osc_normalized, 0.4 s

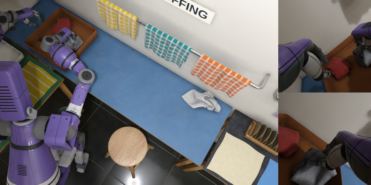R 729 -60 879, 31 -14 -94, 86 -38 34, 2, tips 18 35 125, 22 52 126, 9 51 126, -13 47 122. L 743 121 987, 19 -15 -97, -76 60 -24, 22, tips 15 -28 124, 21 -65 125, 4 -65 125, -13 -65 122. Base. Camera -84 -583 2126, 35 3 -93, 10 -99 1

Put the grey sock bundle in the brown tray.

[0.118, -0.070, -0.076, 0.015, 0.042, -0.032, 1.00, 0.000, 0.000, 0.000, 0.000, 0.000, 0.000, 0.000, 0.000, 0.000, 0.000, 0.000, 0.000, 0.000, 0.000, 0.000, 0.000, 0.000, 0.000, 0.54, 0.000, 0.000, 0.000, 0.000, 0.000, 0.000, 0.000, 0.000, 0.000, 0.000, 0.000, 0.000, 0.000, 0.000, 0.000]
